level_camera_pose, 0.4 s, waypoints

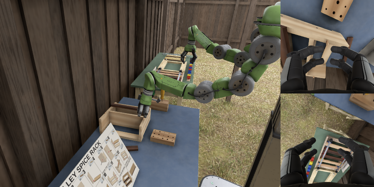R 419 446 1575, -4 100 4, -99 -4 -10, 60, tips 19 -38 146, 18 38 147, -18 38 146, -18 -38 147. L 23 640 1012, -23 97 -7, 4 -7 -100, 15, tips 19 15 131, 18 -16 131, -18 -15 131, -18 15 130. Base. Camera 790, 1 43 90, 100 -3 0
R605611644496600504401496490060t500500500i500500500m500500500r500500500 L506660503477597493504493400015t500500500i500500500m500500500r500500500 B500500500

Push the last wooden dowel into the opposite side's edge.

R605611644496600504401497490060t500499500 L506660503477597493503493400004t500495500i500506500m500506500r500494500
